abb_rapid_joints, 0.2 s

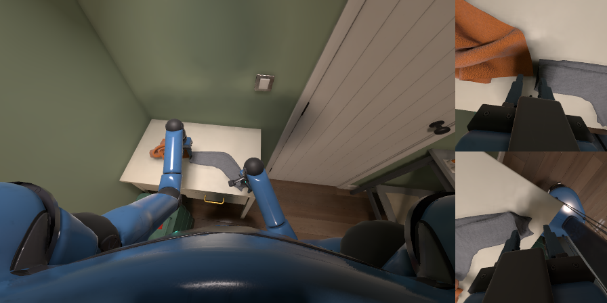R joints -24 -6 119 0 -111 80, 362 -89 901, 2 1 -100, -83 -56 -2, 51. L joints 4 20 86 0 -106 -8, 551 251 901, 0 -1 -100, -6 -100 1, 34. Torso joints 737. Base. Head 1 58. Camera 98 2 1649, 53 1 -85, 2 -100 0
T_ROB_R: MoveAbsJ [-24.1,-6.3,118.9,0.2,-111.2,79.9], vmax, fine, tool0;
T_ROB_R: g_MoveTo 50.7;
T_ROB_L: MoveAbsJ [4.4,19.8,86.1,0.3,-106.0,-8.0], vmax, fine, tool0;
T_ROB_L: g_MoveTo 34.0;
Set_torso [737.4];
Set_base [0.0,0.0,0.0];
Set_head [1.4,58.0];

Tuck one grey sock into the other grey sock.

T_ROB_R: MoveAbsJ [-24.2,-5.9,118.4,0.9,-106.5,80.3], vmax, fine, tool0;
T_ROB_L: MoveAbsJ [4.5,20.1,85.9,0.2,-106.3,-8.1], vmax, fine, tool0;
